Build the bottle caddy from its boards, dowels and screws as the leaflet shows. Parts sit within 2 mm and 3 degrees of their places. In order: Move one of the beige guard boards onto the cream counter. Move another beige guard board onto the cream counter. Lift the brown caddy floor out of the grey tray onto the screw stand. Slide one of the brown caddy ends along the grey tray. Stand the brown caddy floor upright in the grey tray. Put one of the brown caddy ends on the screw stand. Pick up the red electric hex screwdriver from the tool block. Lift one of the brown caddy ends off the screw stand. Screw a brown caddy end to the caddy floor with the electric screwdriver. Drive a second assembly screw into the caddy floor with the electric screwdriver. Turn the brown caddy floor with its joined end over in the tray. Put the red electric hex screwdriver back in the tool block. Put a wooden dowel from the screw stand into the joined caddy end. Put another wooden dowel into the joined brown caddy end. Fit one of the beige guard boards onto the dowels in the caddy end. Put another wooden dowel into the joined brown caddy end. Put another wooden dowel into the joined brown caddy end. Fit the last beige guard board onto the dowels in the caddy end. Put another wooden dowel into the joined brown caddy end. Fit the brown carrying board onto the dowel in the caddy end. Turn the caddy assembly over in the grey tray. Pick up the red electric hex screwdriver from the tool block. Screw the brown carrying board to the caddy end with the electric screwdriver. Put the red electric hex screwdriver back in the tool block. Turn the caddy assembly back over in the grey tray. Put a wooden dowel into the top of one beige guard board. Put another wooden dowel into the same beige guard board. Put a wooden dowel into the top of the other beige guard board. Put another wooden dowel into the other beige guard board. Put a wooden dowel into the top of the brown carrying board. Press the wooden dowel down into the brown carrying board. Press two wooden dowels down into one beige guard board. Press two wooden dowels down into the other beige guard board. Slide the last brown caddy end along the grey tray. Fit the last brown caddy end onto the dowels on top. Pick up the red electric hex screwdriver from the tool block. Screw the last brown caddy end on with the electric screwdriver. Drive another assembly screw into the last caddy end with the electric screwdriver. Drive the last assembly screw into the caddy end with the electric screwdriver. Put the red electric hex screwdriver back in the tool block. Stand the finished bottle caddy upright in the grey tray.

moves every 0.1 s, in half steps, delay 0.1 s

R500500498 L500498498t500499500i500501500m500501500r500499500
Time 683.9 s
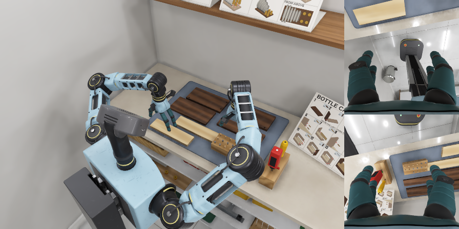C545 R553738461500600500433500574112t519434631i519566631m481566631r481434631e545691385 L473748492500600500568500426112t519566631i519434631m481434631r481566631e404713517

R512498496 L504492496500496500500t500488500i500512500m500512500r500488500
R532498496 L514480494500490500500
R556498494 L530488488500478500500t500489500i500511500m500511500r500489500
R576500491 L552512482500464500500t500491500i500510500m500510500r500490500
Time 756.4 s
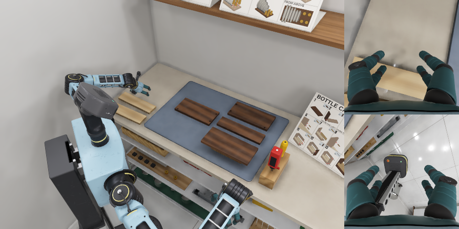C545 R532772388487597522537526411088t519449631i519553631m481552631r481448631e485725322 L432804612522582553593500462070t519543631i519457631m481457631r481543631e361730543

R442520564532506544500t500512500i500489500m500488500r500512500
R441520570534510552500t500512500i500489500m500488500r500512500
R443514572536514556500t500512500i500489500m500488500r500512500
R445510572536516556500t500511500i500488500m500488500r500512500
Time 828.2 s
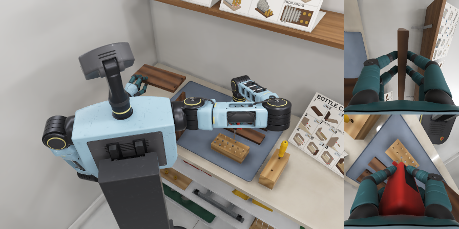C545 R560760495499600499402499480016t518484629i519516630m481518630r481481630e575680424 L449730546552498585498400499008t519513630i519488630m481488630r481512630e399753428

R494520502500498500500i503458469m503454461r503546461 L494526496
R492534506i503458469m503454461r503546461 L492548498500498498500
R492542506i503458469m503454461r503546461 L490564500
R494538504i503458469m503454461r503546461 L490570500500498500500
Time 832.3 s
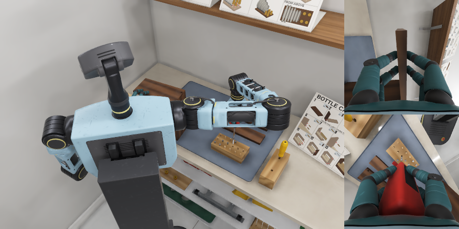C545 R559758496501600499402501479016t518483629i519516630m481518630r481481630e575680425 L448754546550496587501400495008t519513630i519488630m481489629r481514631e382752432

Ri503458470m503454461r503546461
R490490500500496500500i503458470m503454461r503546461
R472474508500490500500i503458470m503454461r503546461
R450456518500482500500i503458470m503454461r503546461 Lm500543461r500453455
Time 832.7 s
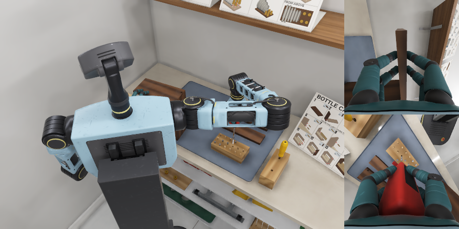C545 R558757496501600499403501478016t518483629i519516630m481518630r481481630e575680425 L448754546550496587501400495008t519513630i519488630m481489629r481514631e382752432

R430442527500476500500i503458470m503454461r503546461
R416430533500472500500i503458470m503454461r503546461
R402418537500468500500i503458470m503454461r503546461
R392410541500464500500i503458470m503454461r503546461
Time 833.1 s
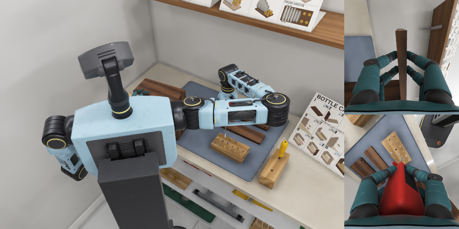C545 R547747501501600499407501464016t518483629i519516630m481518630r481481630e576681431 L448754546550496587501400495008t519513630i519488630m481489629r481514631e382752432

R386406543500462500500i503458470m503454461r503546461
R384404545500460500500t499528485i503458470m503454461r503546461
R384404545500460500500i503458470m503454461r503546461
R384404545500460502500i503458470m503454461r503546461
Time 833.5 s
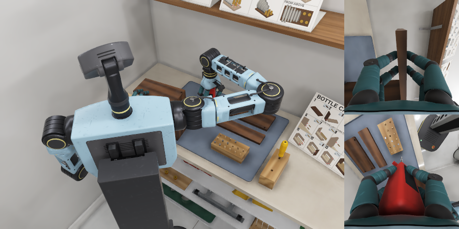C545 R528732509502600499417501444016t519484629i519516630m481518630r481481630e575683447 L448754546550496587501400495008t519513630i519488630m481489629r481514631e383752431

R384404545500460502500i503458470m503454461r503546461
R384404543500460502500i503458470m503454461r503546461
R386406543500460500500i503458470m503454461r503546461
R390410539500464500500i503458470m503454461r503546461e419456603
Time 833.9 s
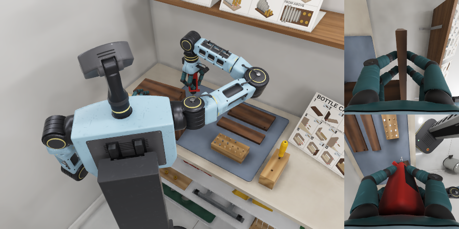C545 R509716517502600499433500426016t519484629i519516630m481518630r481481630e567683470 L448754546550496587501400495008t519513630i519488630m481489629r481514631e383752431

R400418535500466500500i503458470m503454461r503546461e425434577
R414434529502472502500i503458470m503454461r503546461e434428552
R432456522502476502500i503458470m503454461r503546461e446444536 Li500545460m500542462
R450484516502484502500i503458470m503454461r503546461e462470524
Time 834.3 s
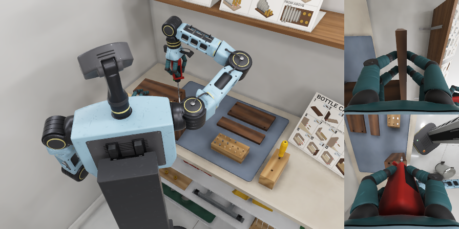C545 R492703524502600499448500414016t519484629i519516630m481518630r481481630e553674485 L447754546550496587501400495008t519513630i519488630m481489629r481514631e383753431

R472508508i503458470m503454461r503546461
R488518504502496500500i503458470m503454461r503546461
R498514498i503458470m503454461r503546461
Ri503458470m503454461r503546461
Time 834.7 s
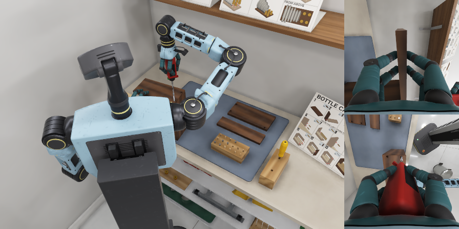C545 R487704526502600499453500411016t519484629i519516630m481518630r481481630e549671488 L447754546550496587501400495008t519513630i519488630m481489629r481514631e383753431

Ri503458470m503454461r503546461
Ri503458470m503454461r503546461
Ri503458470m503454461r503546461
Ri503458470m503454461r503546461
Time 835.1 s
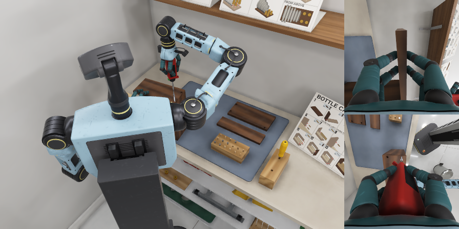C545 R487704525502600500454501411016t519484629i519516630m481518630r481481630e549671488 L448754546550496587501400495008t519513630i519488630m481489629r481514631e383753431

Ri503458470m503454461r503546461
Ri503458470m503454461r503546461
Ri503458470m503454461r503546461 L498498498500500500500
Ri504458470m503454461r503546461 L498496498498500496500
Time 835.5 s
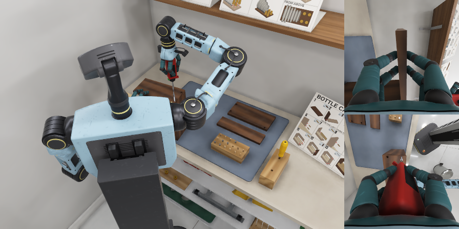C545 R487704525502600500454500411016t519484629i519516630m481518630r481481630e549671488 L448754546550496587501400495008t519513630i519488630m481489629r481514631e383753431

Ri504458470m503454461r503546461 L498494498498500494500
Ri504458470m503454461r503546461 L500492496496500494500
Ri504458470m503454461r503546461 L500492496498500494500m500543462r500453453
R498496496i504458470m503454461r503546461 L500490496
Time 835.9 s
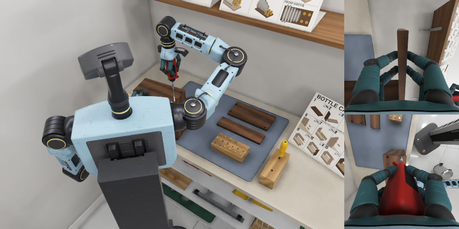C545 R487704526502600500454500411016t519484629i519516630m481518630r481481630e549671488 L448754546550496587497400498008t518513630i519488630m481488630r481513630e384753431

Ri504458470m503454461r503546461 L500494496
Ri504458470m503454461r503546461 L500498498t500469482r500454455
Ri504458470m503454461r503546461 L500502498500498500500
Ri504458470m503454461r503546461 L498502498502498502500
